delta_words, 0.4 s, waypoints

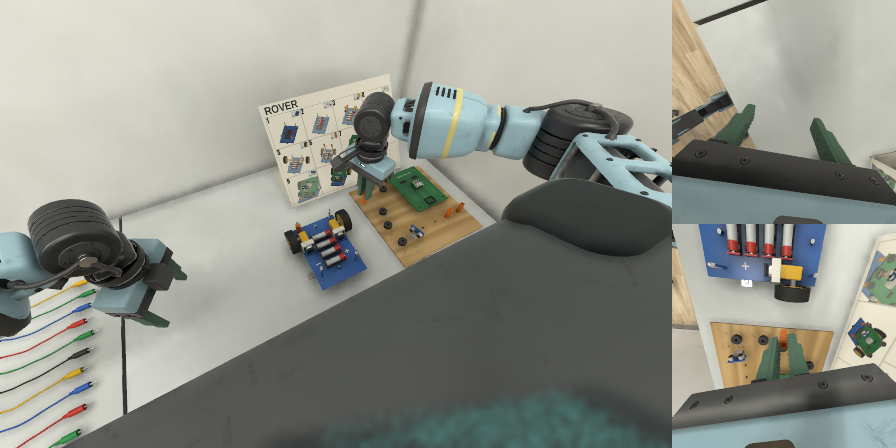R 75 477 449, 0 100 0, -72 0 70, 12. L -308 459 165, 0 100 1, 1 -1 100, 78. Base. Camera 1370, 0 81 59, 100 0 0

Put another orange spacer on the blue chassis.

R left 86 up 14 near 3 cw 17 close 12 L right 0 B500500500
